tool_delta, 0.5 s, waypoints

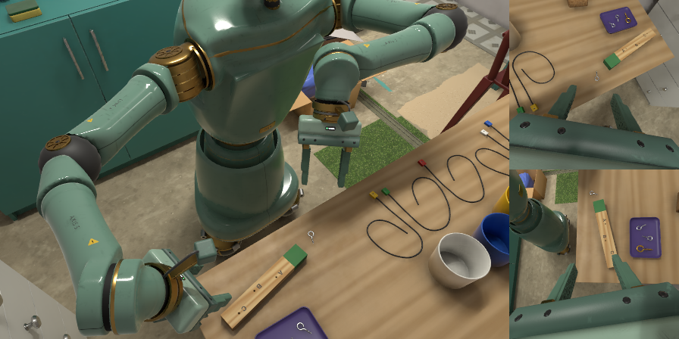R -73 579 207, 38 85 37, 69 0 -72, 60. L 134 587 419, -5 83 -56, -100 1 9, 60. Camera 699, 0 80 60, 100 0 0

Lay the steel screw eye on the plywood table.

R500500500501500500500 L499500488500496500500
